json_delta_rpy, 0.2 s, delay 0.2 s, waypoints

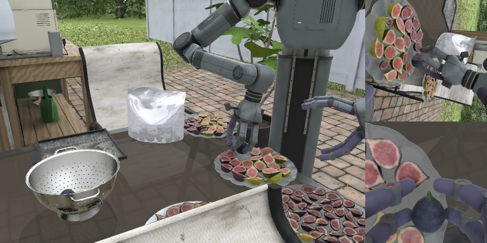R 420 -239 48, 12 -22 -97, -88 -47 0, 21, tips 22 -22 173, 22 18 173, -22 33 176, -22 -27 174. L 539 3 188, -19 -89 -43, -9 -42 90, 144, tips 22 82 176, 22 -82 176, -22 -82 176, -22 82 176. Camera 1460 -146 547, -89 -26 -37, -28 96 0

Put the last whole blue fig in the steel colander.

{"right": {"position": {"x": 0.0, "y": 0.4, "z": 54.1}, "rotation": {"roll": 0.1, "pitch": 0.3, "yaw": 0.0}, "thumb": {"thumb_x": 0.0, "thumb_y": 0.2, "thumb_z": -0.1}, "index": {"index_x": 0.0, "index_y": 0.0, "index_z": -0.4}, "middle": {"middle_x": 0.0, "middle_y": -10.7, "middle_z": -2.6}, "ring": {"ring_x": 0.0, "ring_y": 7.8, "ring_z": -2.1}}, "left": {"position": {"x": -0.1, "y": 0.1, "z": 0.1}, "rotation": {"roll": 0.0, "pitch": 0.1, "yaw": -0.3}, "thumb": {"thumb_x": 0.0, "thumb_y": 0.3, "thumb_z": 0.2}, "index": {"index_x": 0.0, "index_y": 1.2, "index_z": 0.0}, "middle": {"middle_x": 0.0, "middle_y": 0.7, "middle_z": -0.1}, "ring": {"ring_x": 0.0, "ring_y": 0.3, "ring_z": 0.6}}}
